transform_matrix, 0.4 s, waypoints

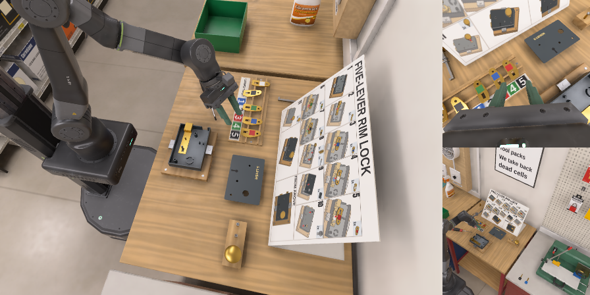R 603 82 972, 49 -30 -82, -50 -86 1, 40. Base. Camera 681 -398 1672, -12 46 -88, 98 18 -4
matrix: 0.712 -0.502 0.492 0.603 -0.403 -0.865 -0.299 0.082 0.575 0.014 -0.818 0.972; gripper: 0.040
base: 0.000 0.000 0.000

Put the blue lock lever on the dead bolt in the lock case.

matrix: 0.826 -0.027 0.563 0.670 -0.020 -1.000 -0.018 0.107 0.563 0.004 -0.826 0.966
